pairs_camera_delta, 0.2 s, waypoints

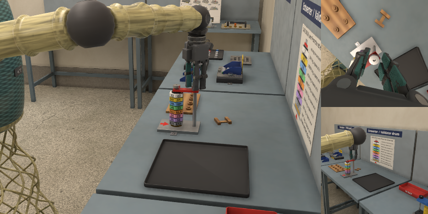R 126 -85 1361, 1 93 36, 47 31 -83, 34. Base. Camera 591, -1 -93 -36

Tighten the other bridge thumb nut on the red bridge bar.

position x=-1 y=+0 z=+0 rotation rx=+0.0 ry=-10.3 rz=-3.9 grip=-21 | base forward=+0 left=+0 turn_left=+0.0
